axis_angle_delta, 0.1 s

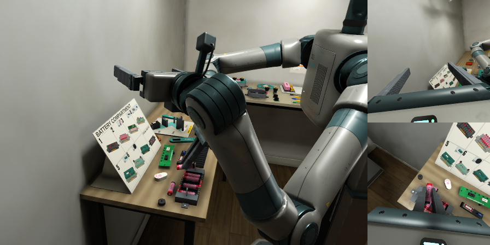R 560 89 988, 49 15 -86, 29 -96 0, 18. L 641 348 1398, 56 -83 -7, -83 -55 -13, 128. Camera 519 934 1556, 6 -90 -42, -100 -8 4

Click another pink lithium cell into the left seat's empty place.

right position: -1.7 -0.2 -2.1; rotation: -0.01 -0.04 -1.00 12.5; gripper: 0.0
left rotation: 0.57 -0.76 0.31 0.1
